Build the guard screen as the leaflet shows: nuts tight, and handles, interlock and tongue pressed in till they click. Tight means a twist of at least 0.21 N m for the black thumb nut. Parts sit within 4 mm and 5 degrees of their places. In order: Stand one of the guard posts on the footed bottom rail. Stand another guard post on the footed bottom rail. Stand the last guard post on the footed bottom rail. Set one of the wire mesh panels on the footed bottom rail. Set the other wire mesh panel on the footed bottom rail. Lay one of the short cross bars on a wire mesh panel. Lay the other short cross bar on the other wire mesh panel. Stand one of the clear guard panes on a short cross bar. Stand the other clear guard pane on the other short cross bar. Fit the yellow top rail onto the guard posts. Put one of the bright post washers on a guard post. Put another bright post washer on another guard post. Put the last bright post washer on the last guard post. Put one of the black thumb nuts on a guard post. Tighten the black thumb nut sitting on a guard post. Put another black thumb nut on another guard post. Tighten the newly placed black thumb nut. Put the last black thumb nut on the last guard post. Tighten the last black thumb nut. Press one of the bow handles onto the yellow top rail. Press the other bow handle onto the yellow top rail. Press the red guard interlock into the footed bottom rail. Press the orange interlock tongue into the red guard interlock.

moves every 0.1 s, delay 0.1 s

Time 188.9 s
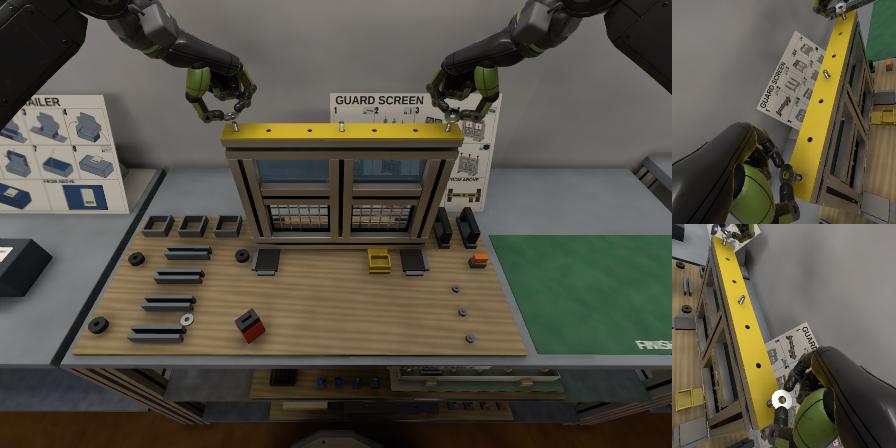C549 R549567368500600499430500571009t517529607i518564608m506544567r490541560l479540555e607543294 L455568368500600501429500429009t517470607i518436608m506456567r490459559l479460554e395548297 E500549

L500499498
hold
L500499498
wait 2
R499501498 L501500499
R499503498e501499499 L502502499
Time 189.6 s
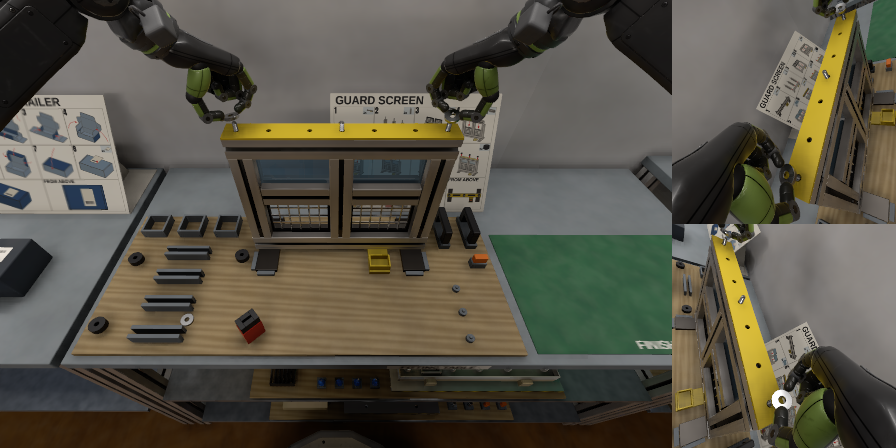C549 R548567368500600499430500571009t517529607i518564608m506544567r490541560l479540555e607544294 L455568368500600501429500429009t517470607i518436608m506456567r490459560l479460555e395548296 E500549

L501502499499501500500
R500500498
R500500498 L500500498500500500500
hold
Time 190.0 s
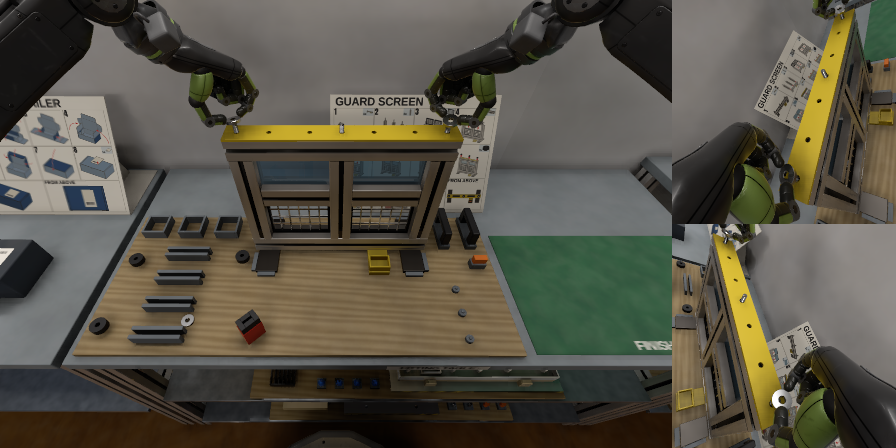C549 R548569368500600499430500571009t517529607i518564608m506544567r490541560l479540555e608544293 L456570368500600500429500430009t517470607i518436608m506456567r490459560l479460555e395549297 E500549

hold
hold
hold
R499499499
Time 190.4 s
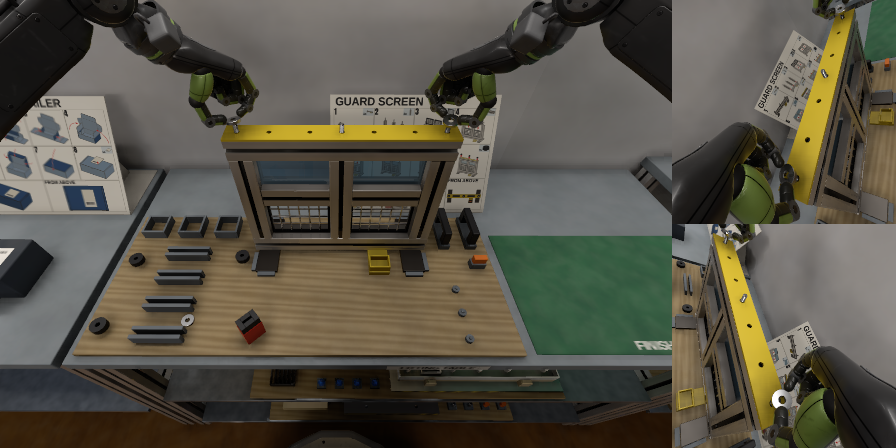C549 R548569368500600499430500571009t517529607i518564608m506544567r490541560l479540555e608544293 L456570368500600500429500430009t517470607i518436608m506456567r490459560l479460555e395549297 E500549

hold
R499499498
hold
hold
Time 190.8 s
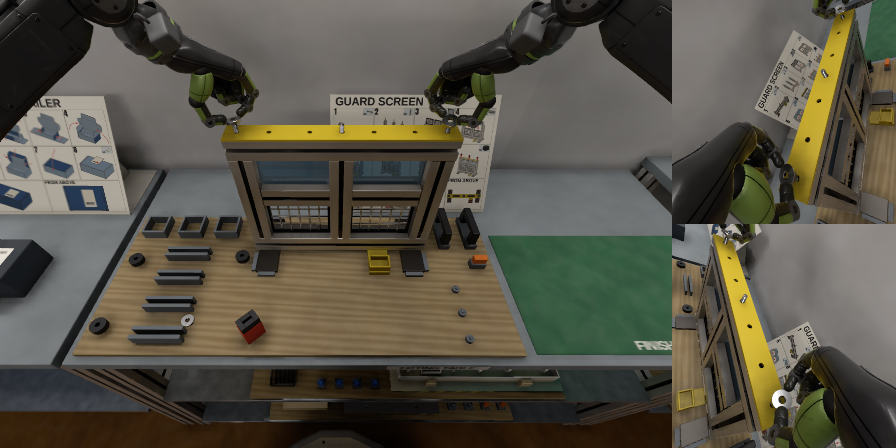C549 R548569368500600499430500571009t517529607i518564608m506544567r490541560l479540555e608544293 L456570368500600500429500430009t517470607i518436608m506456567r490459560l479460555e395549297 E500549

hold
R500501499 L500501499
R500504499 L500503499
R500505499 L500505499
R500506498 L500506499
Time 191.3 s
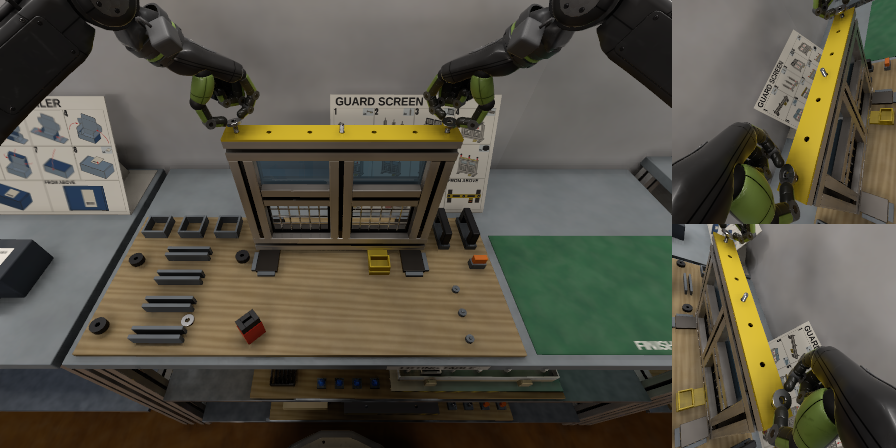C549 R548571368500600499430500571009t517529607i518564608m506544567r490541560l479540555e608545293 L456571368500600500429500430009t517470607i518436608m506456567r490459560l479460555e395549296 E500549

R500505498 L500506498
R500505499 L500504498
R500503499 L500503499
R500502498 L500503499
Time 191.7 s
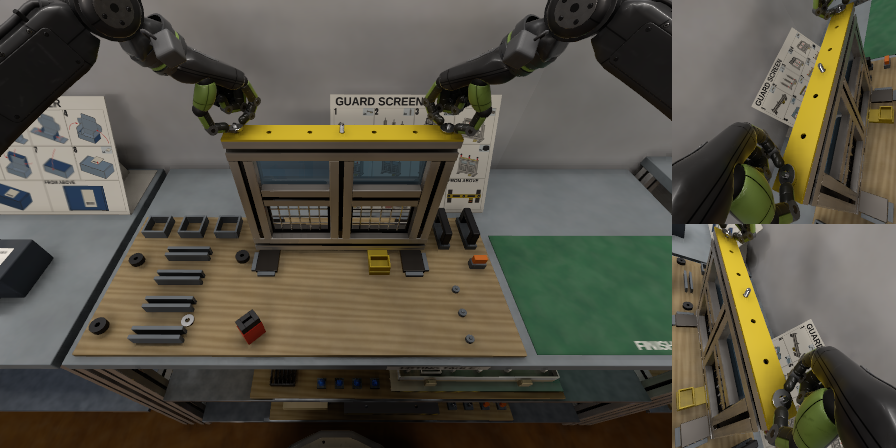C549 R548573368500600499430500571009t517529607i518564608m506544567r490541560l479540555e608546293 L456574368500600500429500430009t517470607i518436608m506456567r490459560l479460555e395551296 E500549

hold
R500500499
hold
hold
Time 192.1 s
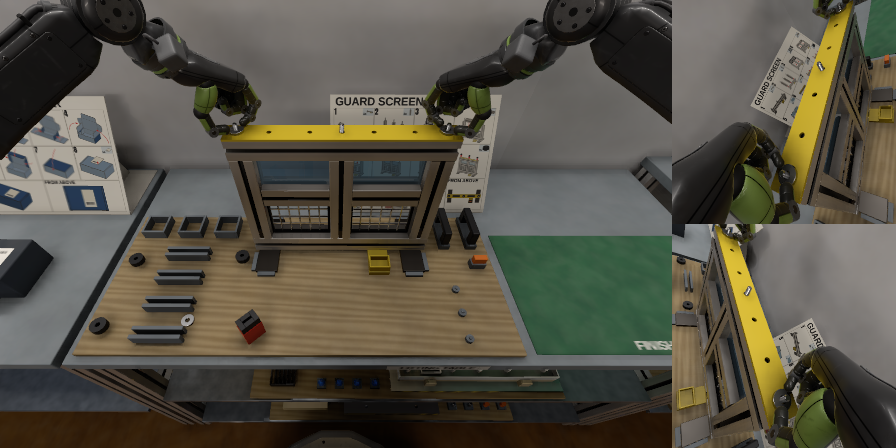C549 R548574368500600499430500571009t517529607i518564608m506544567r490541560l479540555e608546293 L456575368500600500429500430009t517470607i518436608m506456567r490459560l479460555e395551296 E500549

Ri500498499m500500501 Lt501498500
Rt500501500i500499500 Lt500499500i500501500
Rt500499500i500501500m500500499 Lt500501500i500499500
Rt500496500i500503500m500500499 Lt499504501i499496500
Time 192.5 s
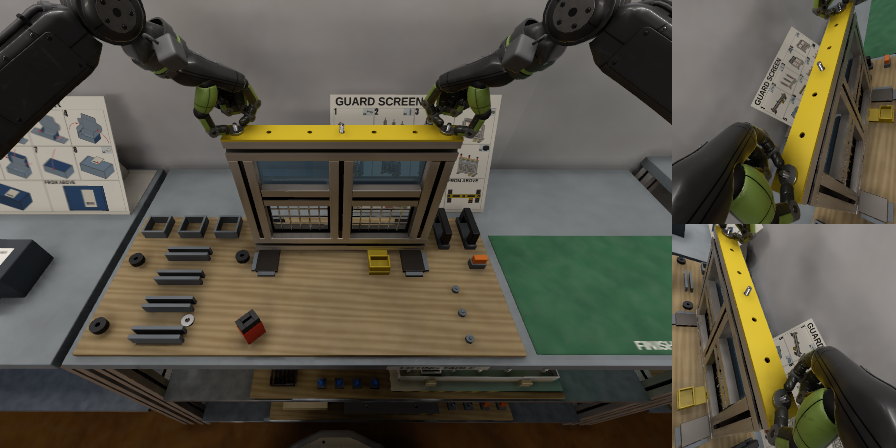C549 R548574368500600499430500571009t517529607i518564608m506544568r490541560l479540555e608546293 L456575368500600500429500430009t517471607i518436608m506456567r490459560l479460555e395551296 E500549

Rt499494501i499506500 Lt499506500i499494500
Rt499494501i499506500m500500503r500500502l500500502 Lt499506500i499494500m500501503r500500502l500500502
Rt500497500m500500505r500500503l500499503 Lt500503499m500501505l500501503
Rm500500506l500498503 Lm500500505l500501504
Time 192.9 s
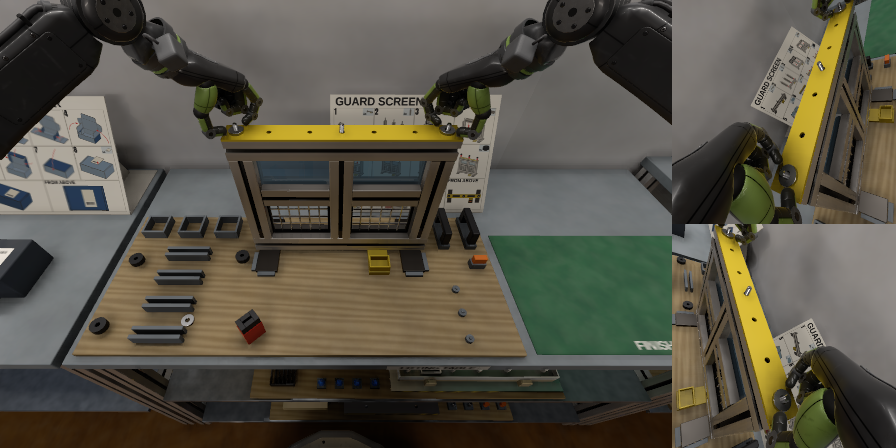C549 R548574368500600499430500571018t516523608i517570608m506544568r490541561l479540556e608546293 L456575368500600500429500430018t516477607i517430608m506456569r490459561l479460556e395551296 E500549

R500496499t500496499i500504500r500500502l500499503 L500496498t501501500i500498500r500500502
R500483498r500500502 L499483498t500501500m500500502r500500502
R502470496501499501500m500500501 L497472496501501501500r500500502
R514469488503495504500m500500501 L488478482503504501500r500500502
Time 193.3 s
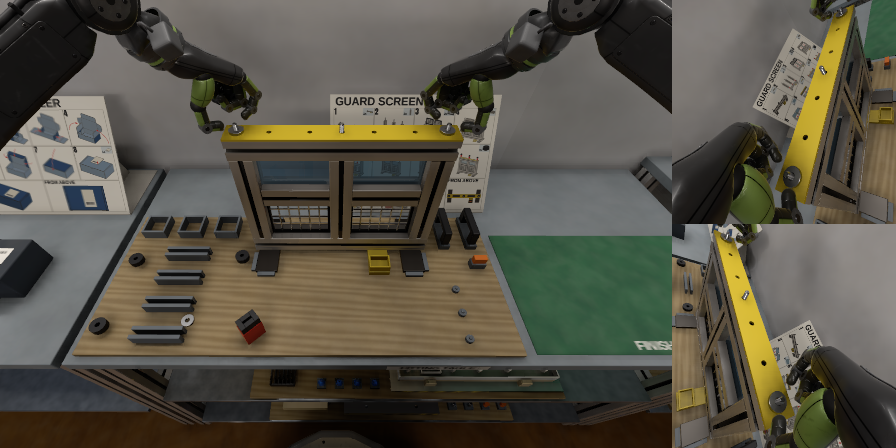C549 R548569367499600499430500571024t516520607i517574608m506544573r490541564l478539559e608545293 L455570368499600500429500430020t517478607i517428608m506456574r490459564l478461559e395550296 E500549

R529477478505490506500r500499501 L478495467504508501500
R538489470506488508500 L473512460505511502500r500501501
R542498468505488509500r500499501e530513464 L474523460506513502500r500501501
R544503469505487509500 L477532465506513502500
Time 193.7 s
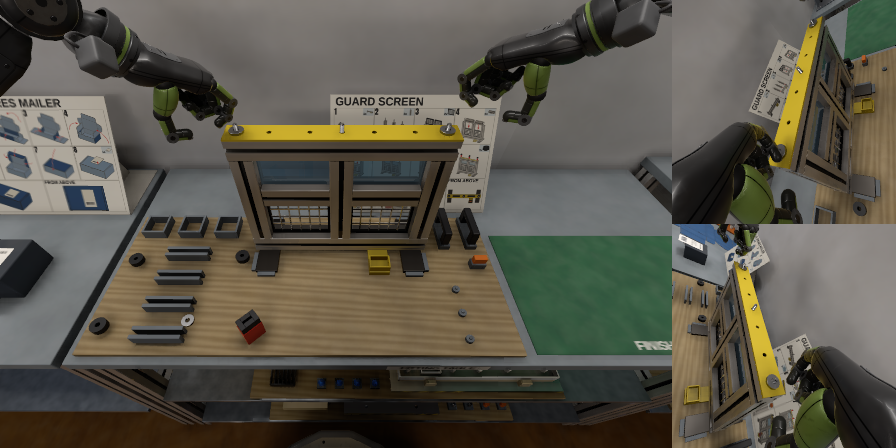C549 R563562357488599507420486558025t516519606i517575608m506544574r490540566l478539559e620548280 L445572353497600509419503441021t516478607i517428608m506457574r490459565l478461559e382553283 E500549

R544504469505487508500 L480538469506514502500
R543507469505487508500 L484544473506514503500
R540509471504488508500 L487546476506513503500
R530516478504490507500 L490548479506513502500
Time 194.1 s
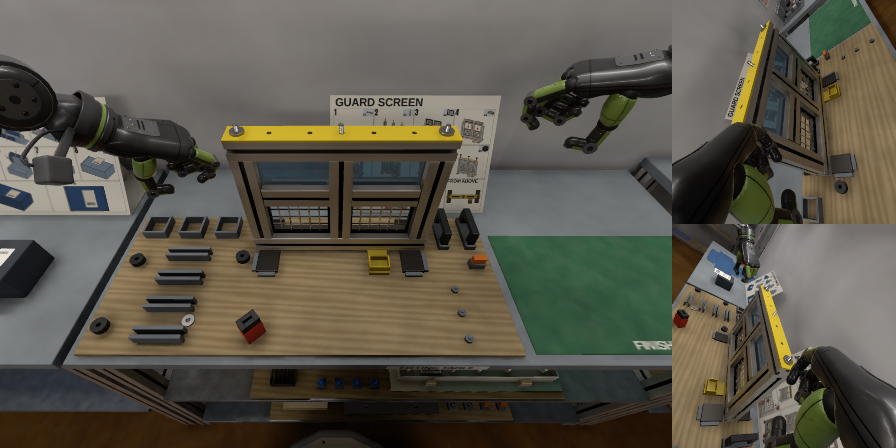C549 R580565344474596511413472541025t516519606i517575608m506544574r490540566l478539559e628553264 L438590342496598519409504459021t516478607i517428608m506457574r490460566l479461559e373559267 E500549

R518521487503492506500 L491548481507513502500
R508516494501495503500 L490549481507514502500
R502505498500498501500 L487548480506514502500
L485546478506513502500
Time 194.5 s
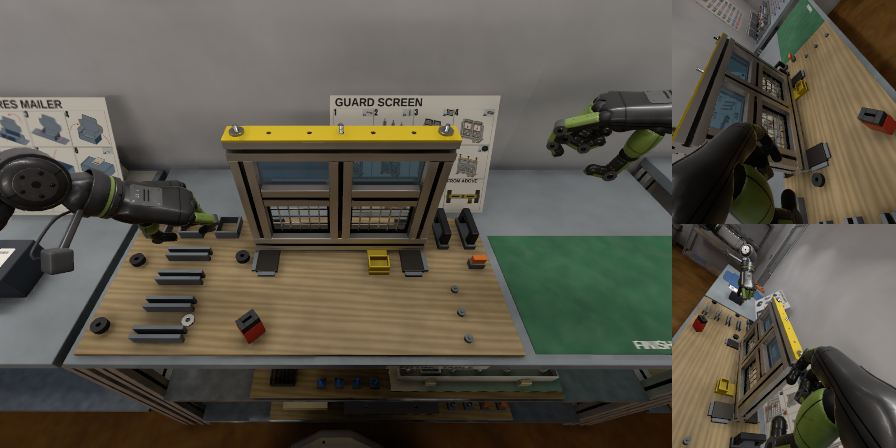C549 R585571341468594512412465533025t516519606i517575608m506544574r490540566l478539559e630555260 L434611334498596529402504479021t516478607i517428608m506457574r490460566l479461559e369562256 E500549

L483545477507513502500
L482544476507513502500
L481543476507513503500
L483539479506512503500
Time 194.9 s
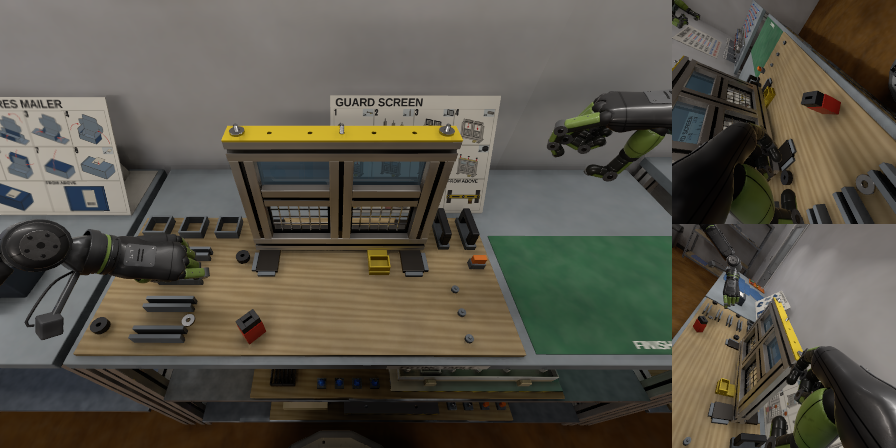C549 R585571341468594512412466533025t516519606i517575608m506544574r490540566l478539559e630555260 L426631324501592539400502498021t516478607i517428608m506457574r490460566l479461559e367561247 E500549

L487534484505511502500
L492528490504508501500
L496521495503505501500
L499511497
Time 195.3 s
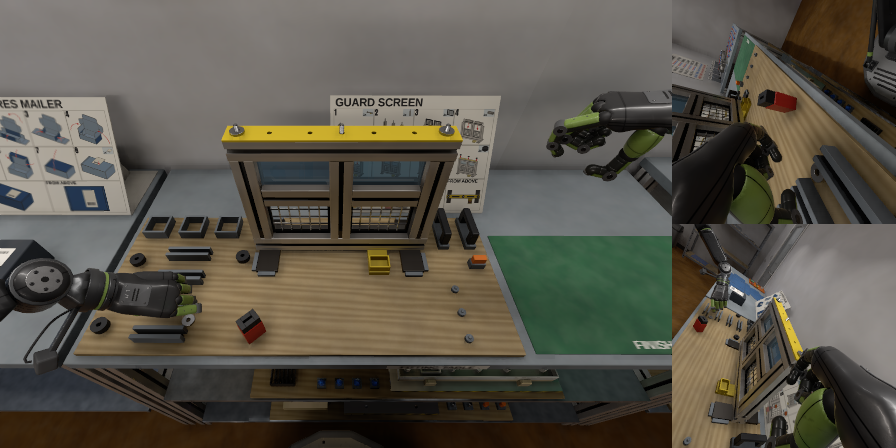C549 R585571341468594512412466533025t516519606i517575608m506544574r490540566l478539559e630555260 L423643319504590544401499511021t516478607i517428608m506457574r490460566l479461559e367563246 E500549

hold
hold
L500499499
L500501499
L500509500e501502506
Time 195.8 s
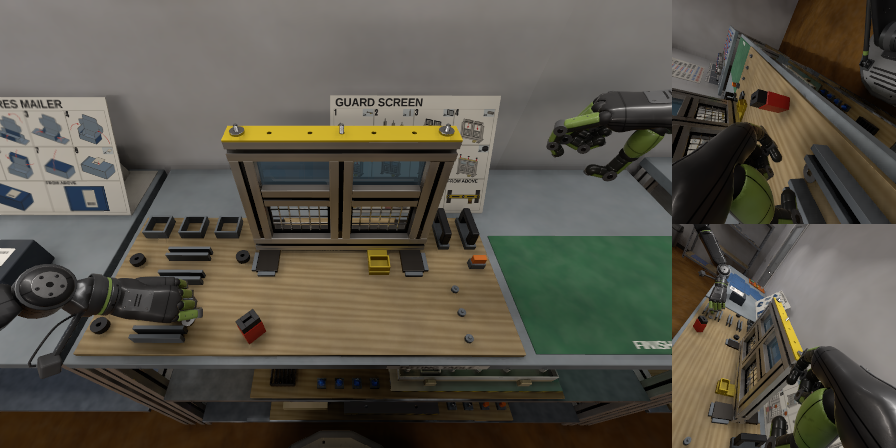C549 R585571341468594512412466533025t516519606i517575608m506544574r490540566l478539559e630555260 L423644319504590544401499511021t516478607i517428608m506457574r490460566l479461559e367563246 E500549

L500517500
L501518500500500500500
L500516498
L500512499
